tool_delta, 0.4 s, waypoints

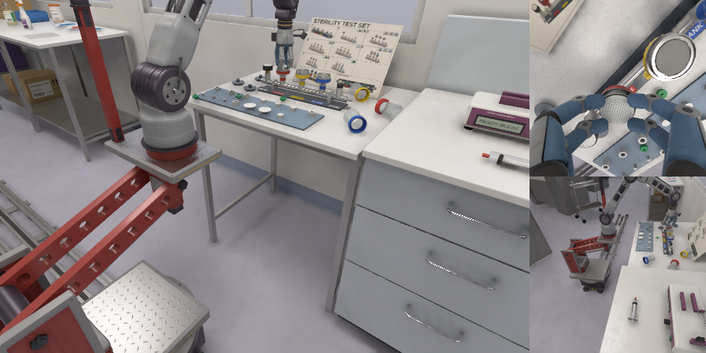R 79 346 1356, 0 100 0, 15 0 -99, 26, tips 19 -22 130, 18 20 130, -18 20 130, -18 -21 131. Base. Camera 1316, 0 55 83, 100 0 0

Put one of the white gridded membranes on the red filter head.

R500500500500500500520t500492500i500512500m500512500r500490500 B500500500
